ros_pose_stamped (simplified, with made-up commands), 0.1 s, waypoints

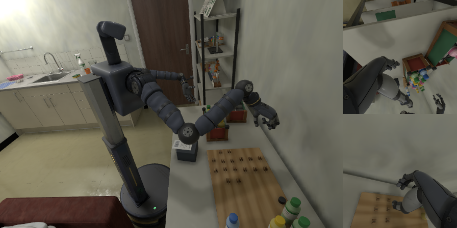R 389 -696 1047, 1 0 -100, 39 -92 0, 39, tips 15 20 125, 24 74 125, 6 74 126, -10 40 66, -21 39 60. L 575 -93 972, -28 -96 7, 9 5 99, 96, tips 15 12 123, 21 -106 124, 4 -106 125, -13 -107 122, -28 -104 102. Base. Camera -310 -907 1572, 51 67 -54, 73 -67 -13
right_pose: {position: {x: 0.3894, y: -0.6963, z: 1.0472}, orientation: {x: -0.980, y: -0.199, z: -0.005, w: 0.001}}
right_gripper: {position: 0.0393}
right_thumb: {thumb_x: 0.0150, thumb_y: 0.0199, thumb_z: 0.1246}
right_index: {index_x: 0.0236, index_y: 0.0740, index_z: 0.1251}
right_middle: {middle_x: 0.0062, middle_y: 0.0743, middle_z: 0.1257}
right_ring: {ring_x: -0.0098, ring_y: 0.0405, ring_z: 0.0659}
right_little: {little_x: -0.0211, little_y: 0.0394, little_z: 0.0598}
left_pose: {position: {x: 0.5750, y: -0.0934, z: 0.9719}, orientation: {x: 0.678, y: -0.072, z: -0.130, w: 0.720}}
left_gripper: {position: 0.0960}
left_thumb: {thumb_x: 0.0151, thumb_y: 0.0120, thumb_z: 0.1231}
left_index: {index_x: 0.0211, index_y: -0.1057, index_z: 0.1242}
left_middle: {middle_x: 0.0040, middle_y: -0.1062, middle_z: 0.1253}
left_ring: {ring_x: -0.0125, ring_y: -0.1069, ring_z: 0.1215}
left_little: {little_x: -0.0281, little_y: -0.1044, little_z: 0.1022}
base: {forward: 0.0000, left: 0.0000, turn_left: 0.000}

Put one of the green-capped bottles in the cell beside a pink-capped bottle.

right_pose: {position: {x: 0.3201, y: -0.7734, z: 1.0396}, orientation: {x: -0.989, y: -0.150, z: 0.002, w: 0.001}}
right_gripper: {position: 0.0395}
right_thumb: {thumb_x: 0.0150, thumb_y: 0.0197, thumb_z: 0.1246}
right_index: {index_x: 0.0237, index_y: 0.0739, index_z: 0.1252}
right_middle: {middle_x: 0.0061, middle_y: 0.0744, middle_z: 0.1257}
right_little: {little_x: -0.0209, little_y: 0.0394, little_z: 0.0599}
left_pose: {position: {x: 0.5748, y: -0.0932, z: 0.9720}, orientation: {x: 0.680, y: -0.067, z: -0.130, w: 0.718}}
